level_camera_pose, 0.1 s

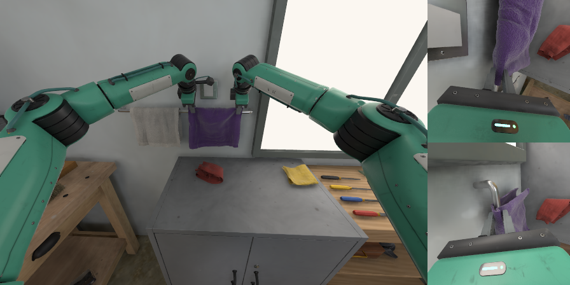R 116 182 666, 3 82 57, -3 57 -82, 20. L -98 179 672, 3 82 58, -4 58 -81, 16. Base. Head 6 28. Camera 1398, 0 47 88, 100 0 0
R529545417503582557497557418020 L476545418503582558496558419016 B500500500 E500500

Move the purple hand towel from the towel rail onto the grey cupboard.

R529545416503582557497557418017 L475544418503581558496558419013
